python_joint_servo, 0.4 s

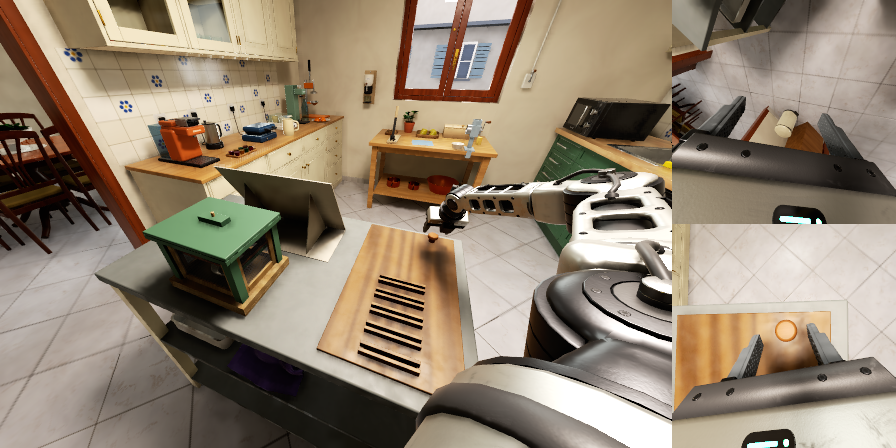R joints 73 87 -102 65 81 -36 37, 387 -725 70, 36 -39 -85, -74 -67 0, 62. L joints 115 71 -82 116 -88 105 -72, 407 331 369, 36 11 -93, -85 45 -27, 102. Torso joints 470. Base. Head -39 34. Camera 109 -55 522, 65 -52 -56, -63 -78 0
right.servo_j([1.278, 1.515, -1.772, 1.135, 1.417, -0.630, 0.653])
right.gripper.move(0.062)
left.servo_j([2.010, 1.233, -1.425, 2.018, -1.535, 1.832, -1.262])
left.gripper.move(0.102)
torso.move(0.470)
base.move(0.000, 0.000, 0.000)
head.move(-0.676, 0.592)

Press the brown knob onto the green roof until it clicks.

right.servo_j([1.251, 1.485, -1.785, 1.098, 1.432, -0.600, 0.652])
head.move(-0.674, 0.593)
